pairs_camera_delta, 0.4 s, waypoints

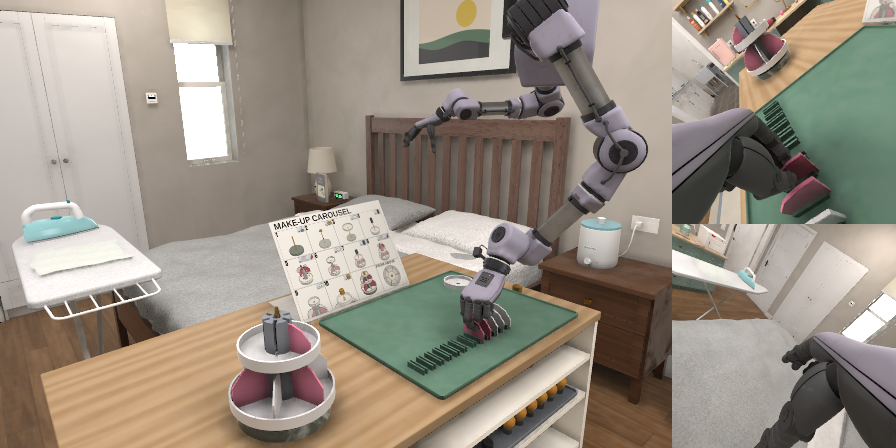R 329 -302 1811, -14 94 32, -88 -27 39, 96, tips 15 -12 123, 26 105 124, 5 106 125, -16 106 122, -40 102 103. L 340 246 1140, 4 96 27, 80 -19 57, 3, tips 15 -37 125, 21 -55 126, 5 -54 126, -11 -40 66, -27 -38 59. Base. Camera 603, -4 -96 -26

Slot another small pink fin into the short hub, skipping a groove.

R: position x=+0 y=+0 z=+0 rotation rx=+0.0 ry=-0.1 rz=-0.1 thumb thumb_x=+0 thumb_y=+0 thumb_z=+0 | L: position x=-1 y=-20 z=-4 rotation rx=-2.2 ry=+2.8 rz=+3.6 grip=-3 thumb thumb_x=+2 thumb_y=-15 thumb_z=-5 index index_x=+0 index_y=+8 index_z=-3 middle middle_x=+0 middle_y=+7 middle_z=-4 ring ring_x=+0 ring_y=+0 ring_z=-3 little little_x=+0 little_y=+0 little_z=-3 | base forward=+0 left=+0 turn_left=+0.0
